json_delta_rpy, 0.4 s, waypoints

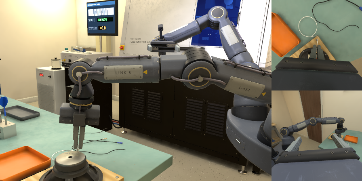R 452 -157 332, -6 100 -7, 100 6 1, 110. L 721 259 69, 11 -4 -99, -97 -21 -10, 3. Camera 509 939 389, 6 -97 -22, -100 -6 1

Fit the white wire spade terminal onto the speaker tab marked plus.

{"right": {"position": {"x": 0.1, "y": 0.3, "z": 0.0}, "rotation": {"roll": 0.0, "pitch": 0.0, "yaw": 0.1}}, "left": {"position": {"x": 0.1, "y": 2.7, "z": 0.2}, "rotation": {"roll": -0.1, "pitch": 0.2, "yaw": -0.1}, "grip": 0.00}}
